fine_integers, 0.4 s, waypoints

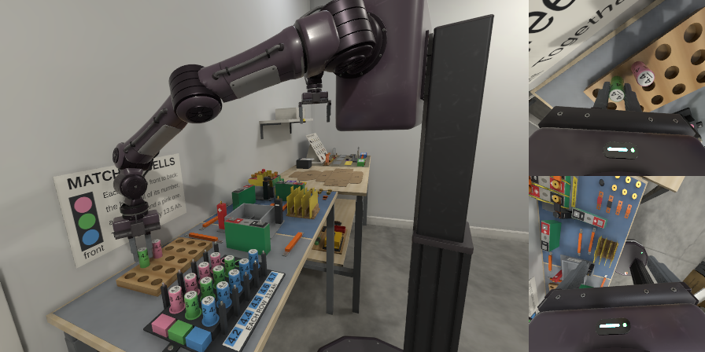R 381 -320 404, 0 0 -100, -82 -57 0, 110. L 570 431 54, 0 0 -100, -41 -91 0, 25. Base. Camera -94 710 407, 59 -78 -22, -80 -59 -5
38104,-31967,40383,27844,-14479,-54,11000,57011,43114,5448,-30700,6608,-21,2486,0,0,0

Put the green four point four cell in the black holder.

38096,-31968,40386,27838,-14477,-54,11000,55445,42103,13974,-28701,12779,23,0,3,-11,3
